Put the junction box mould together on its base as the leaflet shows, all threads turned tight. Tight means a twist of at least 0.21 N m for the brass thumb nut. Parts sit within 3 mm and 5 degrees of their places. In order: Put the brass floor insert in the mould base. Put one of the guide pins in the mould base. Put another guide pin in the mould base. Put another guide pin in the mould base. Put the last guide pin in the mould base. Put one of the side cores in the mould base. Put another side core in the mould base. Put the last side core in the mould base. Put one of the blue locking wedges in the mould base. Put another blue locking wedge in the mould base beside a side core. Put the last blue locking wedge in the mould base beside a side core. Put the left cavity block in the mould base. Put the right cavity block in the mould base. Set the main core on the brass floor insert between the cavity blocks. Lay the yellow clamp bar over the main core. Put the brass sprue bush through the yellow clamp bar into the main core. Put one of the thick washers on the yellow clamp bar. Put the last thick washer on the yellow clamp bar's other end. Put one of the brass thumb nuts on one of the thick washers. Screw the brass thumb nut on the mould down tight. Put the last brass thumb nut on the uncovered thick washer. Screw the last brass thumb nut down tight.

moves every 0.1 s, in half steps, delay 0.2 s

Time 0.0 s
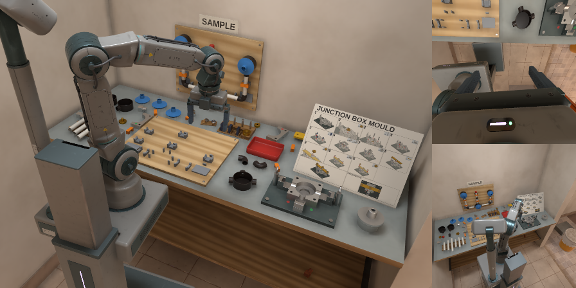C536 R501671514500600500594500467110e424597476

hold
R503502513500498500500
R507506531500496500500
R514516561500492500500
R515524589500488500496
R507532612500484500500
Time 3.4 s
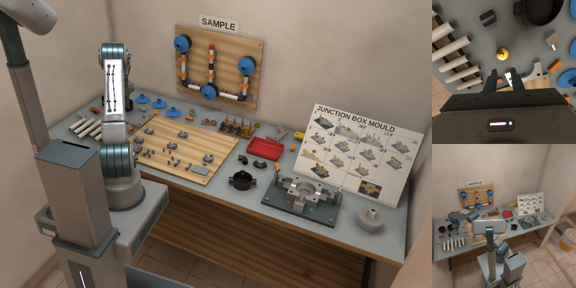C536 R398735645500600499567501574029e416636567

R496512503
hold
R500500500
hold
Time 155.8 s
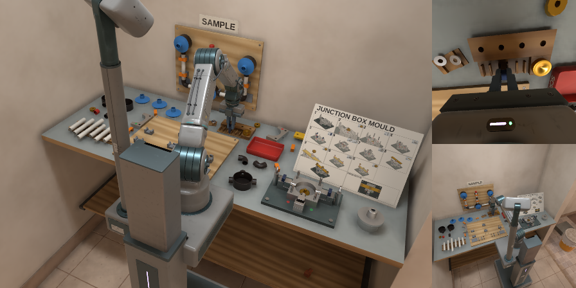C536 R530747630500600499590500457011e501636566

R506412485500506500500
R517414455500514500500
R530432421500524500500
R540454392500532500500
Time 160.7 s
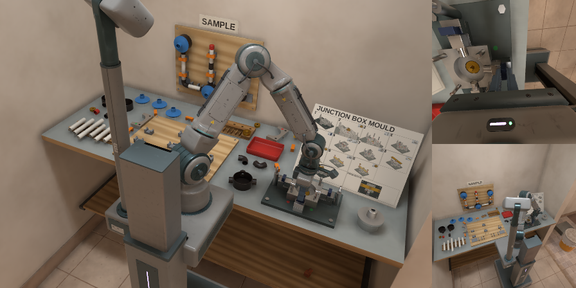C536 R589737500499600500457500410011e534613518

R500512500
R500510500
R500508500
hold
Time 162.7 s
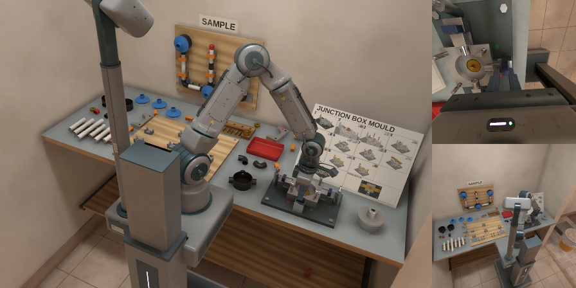C536 R589735502499600500459500409019e532612518

R487468621500452500500
R489472622500452500500
R490482623500452500500
R494490625500456500503
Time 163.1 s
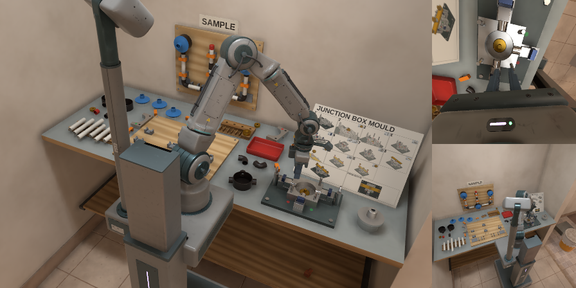C536 R586726526500600500492500400019e521609523

R497500624500458500500
R500506626502460501500
R504512623502462501500
R506518624500464500504
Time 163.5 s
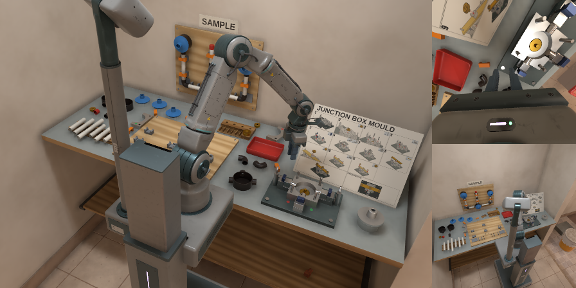C536 R586724551500600499522499403022e520612531

R506524623501466498500
R506528623503466499503
R509530622502468501500
R512532621500468500500e521570565
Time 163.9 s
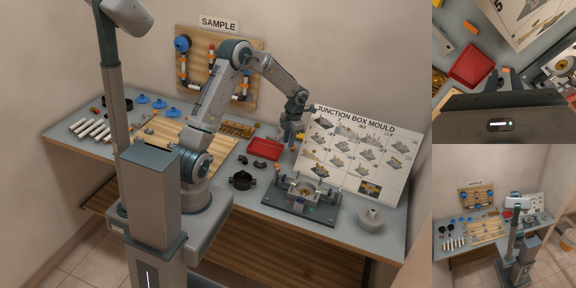C536 R587728576500600499546499411029e524622543

R512532621500468500500
R510532620503470499504
R508530610503472499500
R509528597500474500500
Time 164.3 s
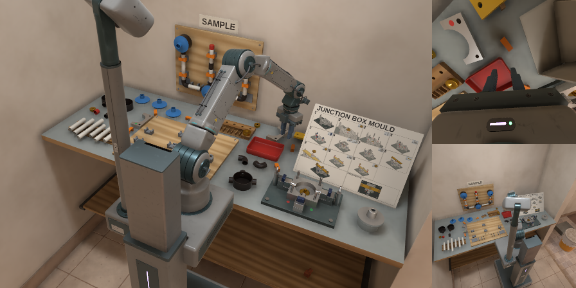C536 R590734600500600499565499424033e529636555

R507520573500480500500
R506512550503488499500
R503504524503494499500
hold
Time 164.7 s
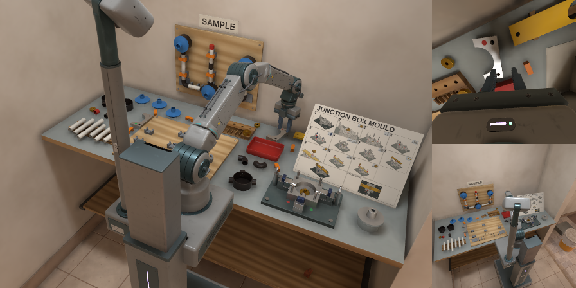C536 R591739617500600499575499434033e533648561

hold
hold
hold
R499512502
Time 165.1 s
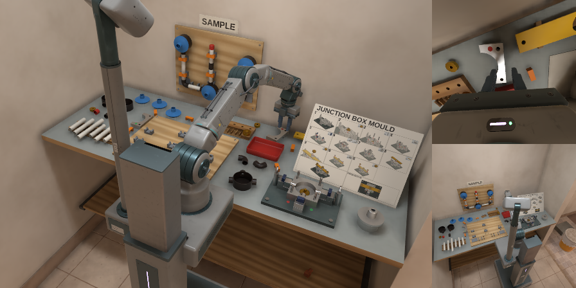C536 R592739620500600500577500436033e533651562

R496526503
R495544504
R493552505
R495548504
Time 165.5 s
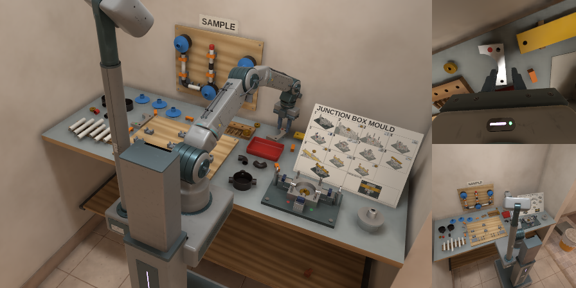C536 R591744620500600500577500436033e534653563

R497534501
R500516500
R501506498
hold
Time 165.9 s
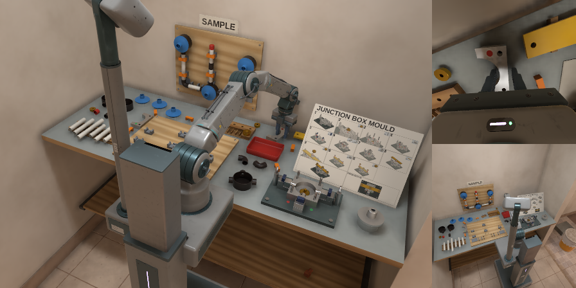C536 R591751621500600500577500436033e534657564

R500500500500500500476
hold
hold
hold
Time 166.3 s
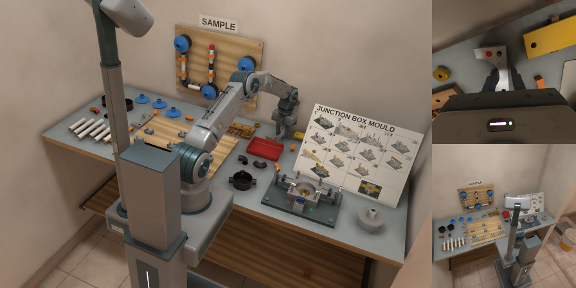C536 R591751621500600500577500436018e534657564

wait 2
R500480500
R501458498
R501426498500502500500
R499410488500506500500
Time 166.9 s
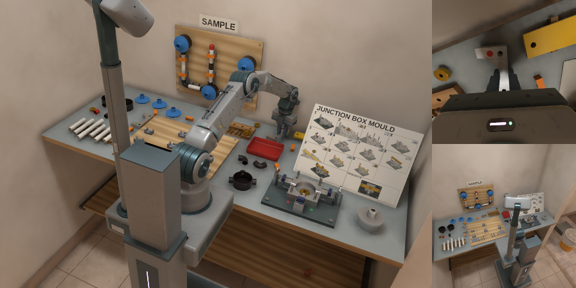C536 R591748621500600500577500436018e534655564

R492408462500520500500
R487418430500538500500
R481440398500554500500
R479460379500564500500e452408453
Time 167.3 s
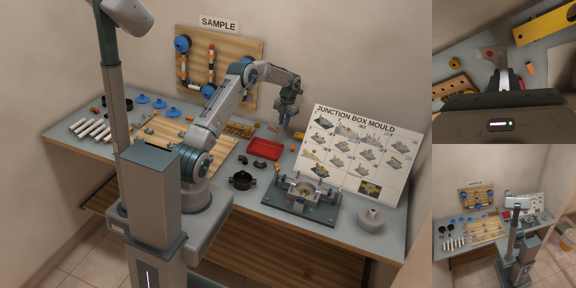C536 R589731614500600500568500426018e529641558

R478474369500568500500
R477474371500570500500
R478474369499570502500
R479474370499572502500
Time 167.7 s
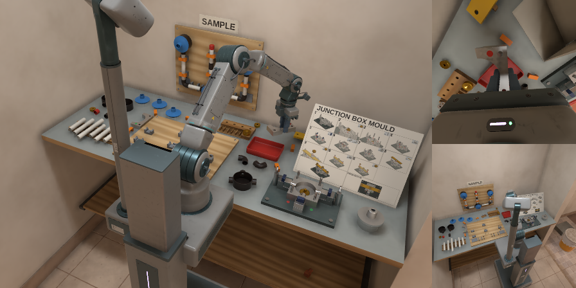C536 R584725589501600500528500404018e520623548

R480476373500574500500
R483480376498578499500
R488484384498580499500
R493488395500580500500
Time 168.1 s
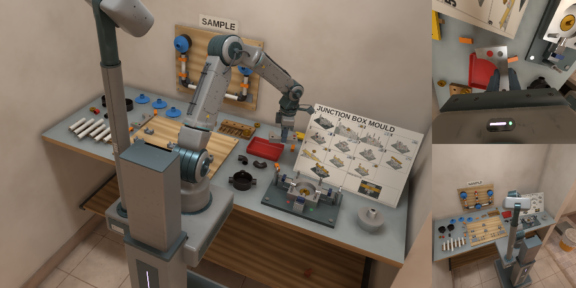C536 R580721563500600500477500403018e513612537

R500492408500578500500
R504494419500578500500
R509500430498580499500
R512504441498580499500
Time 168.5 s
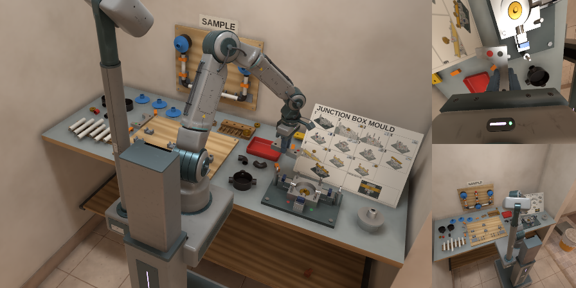C536 R579719544500600500429500430018e510608531

R519508451498580499500e508516524
R524510458500578500500e512520529
R524514463501578498500
R523516465501578498500
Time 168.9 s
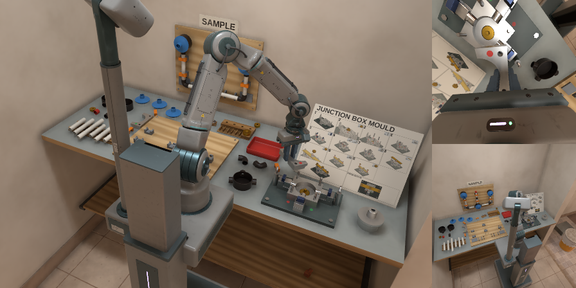C536 R582721535500600500404500472018e511609533

R522520466499574497500
R520526470498566499500
R515530479500548500500
R510526485500532500500
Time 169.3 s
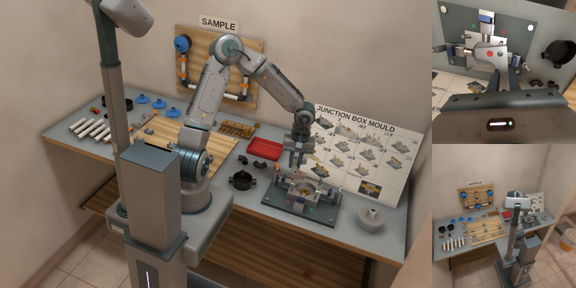C536 R586726527500600500404500529018e516616540

R504516493501516498500
R501506498
hold
hold
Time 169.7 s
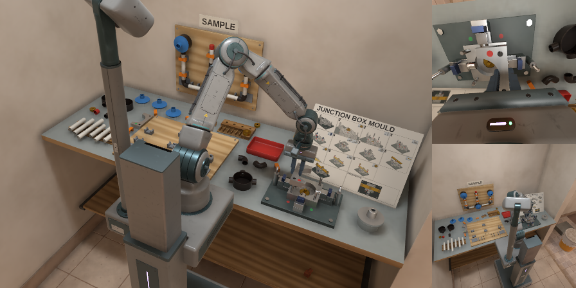C536 R588730525500600500410500543018e519619542

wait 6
R498500499500498500500
R496502498
R496506498
R498506499
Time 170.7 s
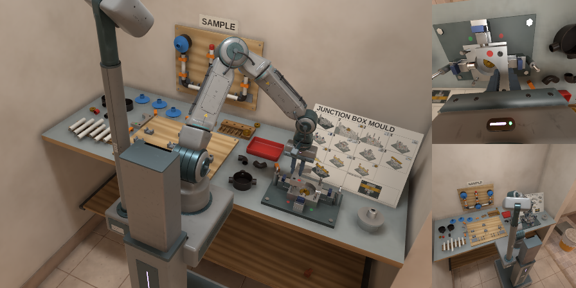C536 R588730525500600500409500542018e519619542

R500508500
R500510500
R500512500
R500512500
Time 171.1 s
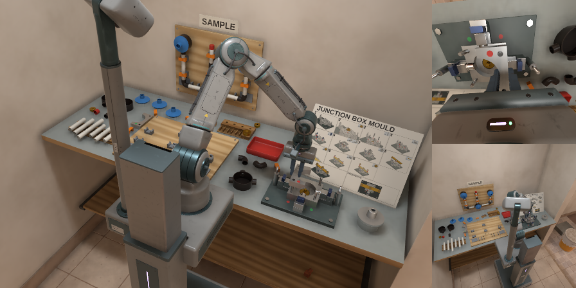C536 R587732525500600500409500542018e520619543

R500510500
R500510500
R500510500
R500510500
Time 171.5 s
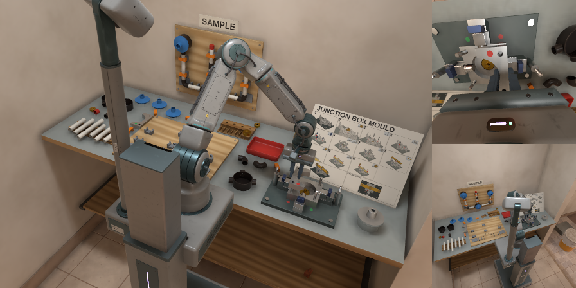C536 R587734525500600500409500542018e521620543

R500510500
R502510501
R502510501
R500510500
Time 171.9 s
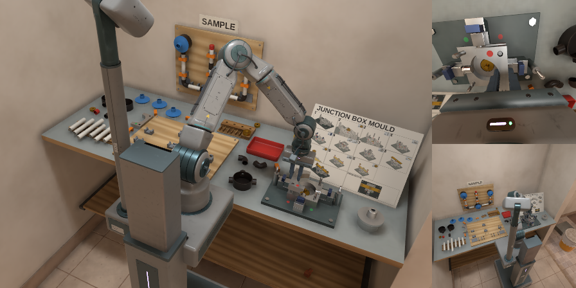C536 R587737525500600500409500542018e523622544

R497506501
R496502500
R497500501
R498504499
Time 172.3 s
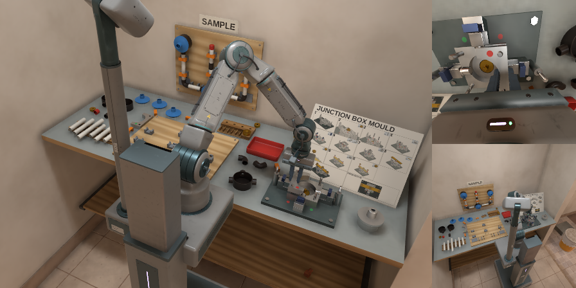C536 R587738525500600500409500542018e523622544

R500508500
R500510500
R500510500
R499508497
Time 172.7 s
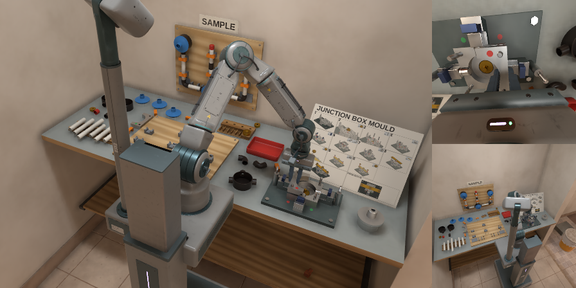C536 R587740525500600500409500542018e524623544

R500498500
hold
hold
hold
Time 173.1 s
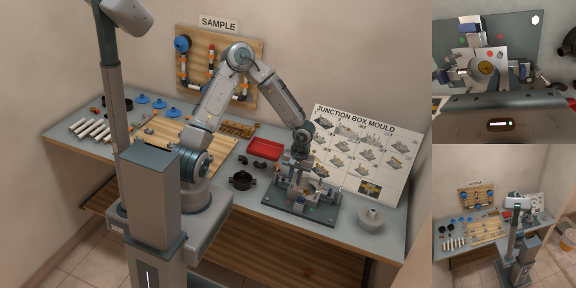C536 R587740525500600500409500542018e525623544

hold
hold
R498500499500500500510
R498500499500500500508
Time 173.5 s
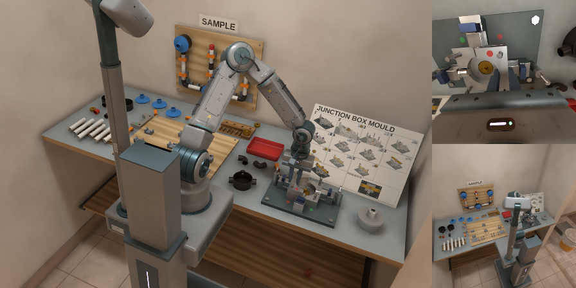C536 R587740525500600500409500542018e525623545

hold
R500486500
R500466500
R496440503500498500500
